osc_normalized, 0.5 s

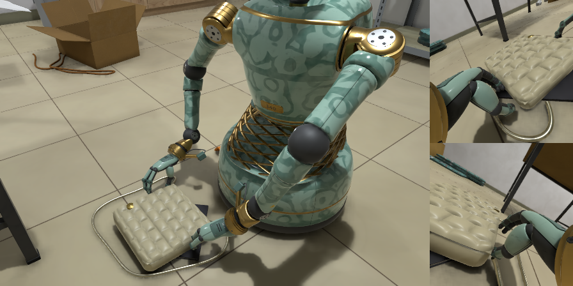R 273 -275 46, 48 17 -86, 84 -38 39, 43, tips 8 14 104, 18 71 106, 3 68 105. L 327 -50 43, -17 -39 -90, -90 44 -2, 37, tips 12 -13 104, 15 -59 104, 2 -66 105. Camera 745 297 728, -65 -49 -57, -60 80 0

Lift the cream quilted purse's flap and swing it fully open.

[0.000, 0.000, 0.000, 0.000, 0.000, 0.000, -0.23, 0.003, -0.014, 0.000, -0.004, -0.007, 0.001, 0.000, 0.000, 0.000, 0.002, -0.005, -0.002, 0.000, 0.000, 0.000, 0.17, 0.000, 0.000, 0.000, -0.006, 0.016, -0.002, 0.007, 0.001, 0.000]
